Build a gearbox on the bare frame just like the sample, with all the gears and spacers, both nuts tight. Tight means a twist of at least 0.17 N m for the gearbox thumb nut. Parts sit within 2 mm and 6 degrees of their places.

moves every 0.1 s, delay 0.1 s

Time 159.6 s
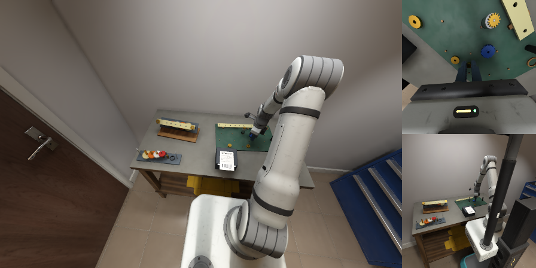C551 R583671384500600500561500579010e567541329 E508551

R444488489499494500500
R444492489499494501500
R443493489500494501500
R443494488500494501500
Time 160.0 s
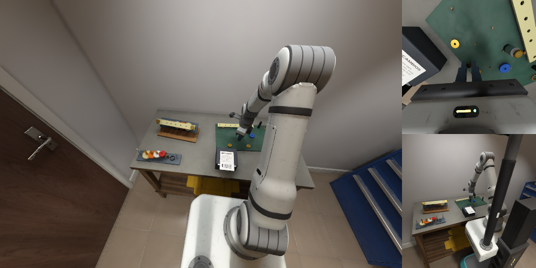C551 R560666379500600500554500584010e554534324 E508551

R443493488500494500500
R444494489500493500500
R444494489500493501500
R444494489499493501500
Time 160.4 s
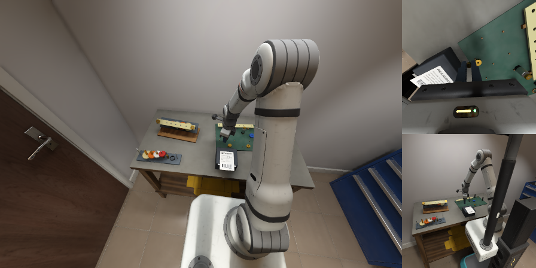C551 R536663374501600500545499589010e541530320 E508551

R444493488499493501500
R443493489500493501500
R443494489500493501500
R443494489500493500500
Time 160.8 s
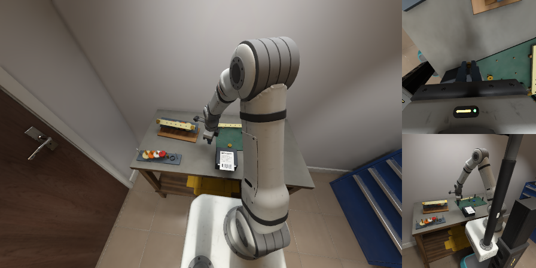C551 R512660370500600500536500593010e530528316 E508551

R444494489500493500500
R444494489500493501500
R444494489499494501500
R443494489500494501500
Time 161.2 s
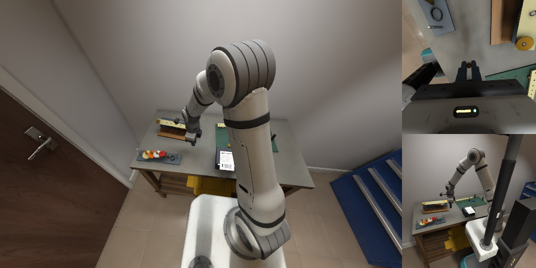C551 R489658365501600500527500596010e519529312 E508551

R443494489500494501500
R443493489500494501500
R444494489499494500500
R445498489500494500500
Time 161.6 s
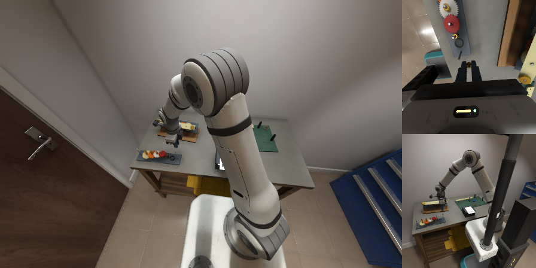C551 R465655360500600500518500598010e508531309 E508551

R449502490500495501500
R462509493500497501500
R477515496500498501500
R490515498
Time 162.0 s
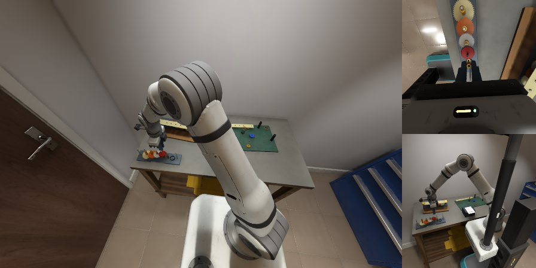C551 R446657356500600500512500599010e497536308 E508551

R497509499
R500505500500500500500
hold
hold
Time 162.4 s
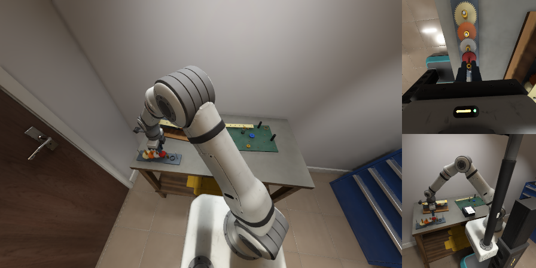C551 R444661356500600500511500599010e494539310 E508551

hold
hold
R500500500
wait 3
R500502500
R500504500
R499505500
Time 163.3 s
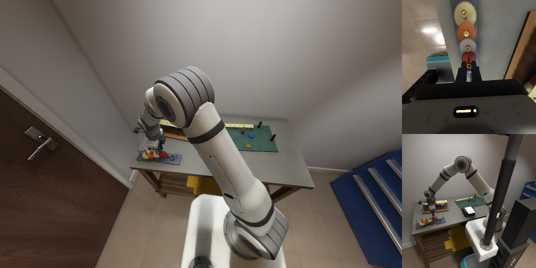C551 R444662356500600500511500599010e494539310 E508551

R499504500
R500505500
R501505500
R500504500
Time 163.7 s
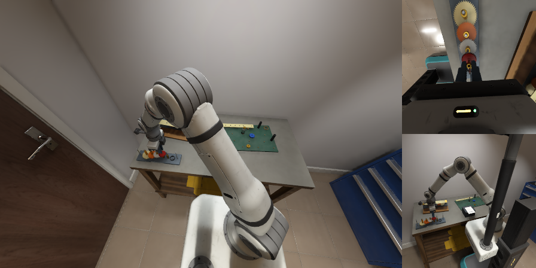C551 R444663356500600500511500599010e493540311 E508551

hold
hold
R500503500
R500507500
R500509500
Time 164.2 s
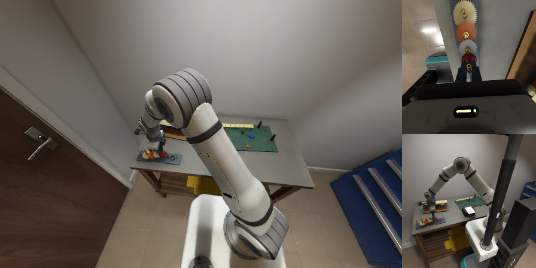C551 R444665356500600500511500599010e492541311 E508551

R500509500
R500507500
R500505500
hold
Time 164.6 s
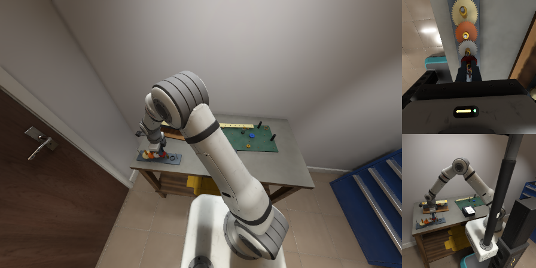C551 R444668356500600500511500599010e491543312 E508551

hold
R500501500500500500526
hold
hold
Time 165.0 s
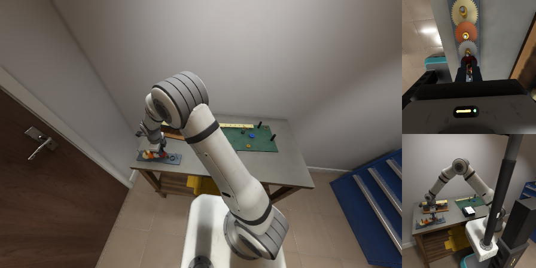C551 R444669356500600500511500599016e491543312 E508551

hold
hold
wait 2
R500499500
R500495500
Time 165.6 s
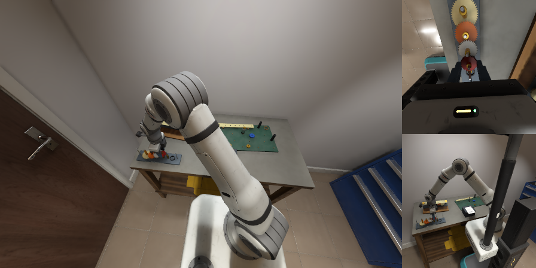C551 R444669356500600500511500599036e491543312 E508551

R500489500
R501478500
R502465501
R512460504
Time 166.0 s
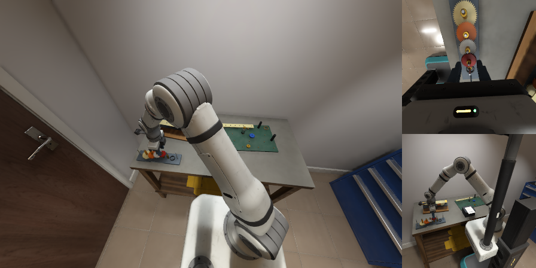C551 R445662356500600500511500599036e493541311 E508551

R528465510
R542477516
R550488519
R552496520
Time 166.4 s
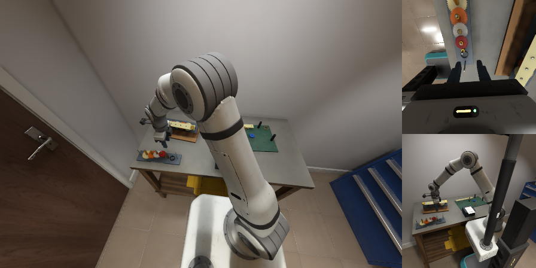C551 R457650361499600500511500599036e503532307 E508551

R553500520
R553502520
R553502520
R553501520
